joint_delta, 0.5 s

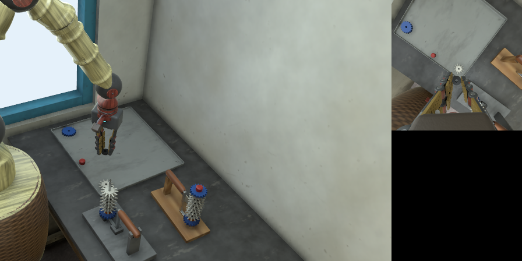R joints 3 -7 36 119 8 29 -51, 422 0 192, 5 6 -100, 66 -75 -1, 22. Torso joints 290. Base. Camera -174 -1085 1295, 53 58 -62, 81 -56 17

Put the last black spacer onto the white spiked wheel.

R658465469509485564432478 B500500500
